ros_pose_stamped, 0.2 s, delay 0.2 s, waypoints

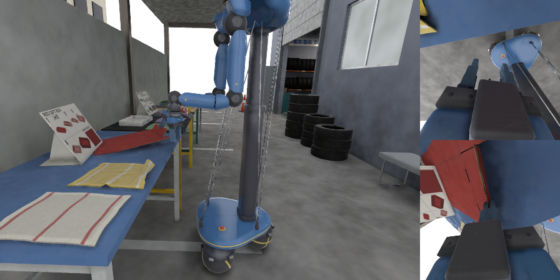R 507 -210 886, 52 29 -80, -70 -39 -59, 2. L 384 199 912, 0 1 -100, -47 -88 0, 50. Base. Camera 332 1422 1232, -11 -96 -26, -99 11 3
right_pose: {position: {x: 0.5070, y: -0.2096, z: 0.8860}, orientation: {x: -0.820, y: 0.480, z: -0.157, w: 0.270}}
right_gripper: {position: 0.0020}
left_pose: {position: {x: 0.3837, y: 0.1988, z: 0.9118}, orientation: {x: -0.970, y: 0.243, z: 0.001, w: 0.002}}
left_gripper: {position: 0.0504}
base: {forward: 0.0000, left: 0.0000, turn_left: 0.000}

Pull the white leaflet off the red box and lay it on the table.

right_pose: {position: {x: 0.5180, y: -0.2008, z: 0.9360}, orientation: {x: -0.836, y: 0.492, z: -0.124, w: 0.210}}
right_gripper: {position: 0.0000}
left_pose: {position: {x: 0.3849, y: 0.1988, z: 0.9112}, orientation: {x: -0.970, y: 0.243, z: 0.002, w: 0.002}}
base: {forward: 0.0000, left: -0.0002, turn_left: 0.000}
